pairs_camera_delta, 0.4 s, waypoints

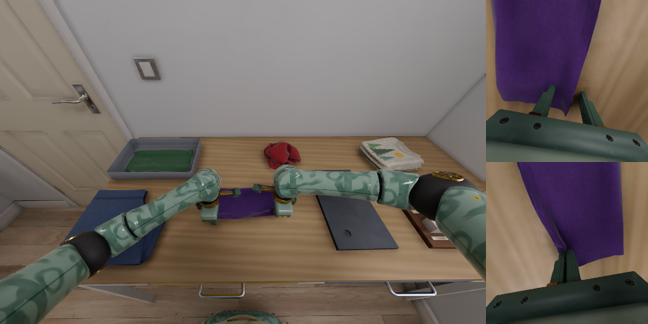R 126 178 630, 0 60 80, -1 -80 60, 2. L -104 198 623, 0 65 76, 0 76 -65, 46. Base. Head 0 46. Camera 598, 0 -70 -72

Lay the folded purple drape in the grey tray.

R: position x=+0 y=+1 z=+1 rotation rx=+0.1 ry=+0.0 rz=+0.0 grip=-2 | L: position x=+0 y=-2 z=+4 rotation rx=+0.6 ry=-0.2 rz=-0.2 grip=-11 | base forward=+0 left=+0 turn_left=+0.0
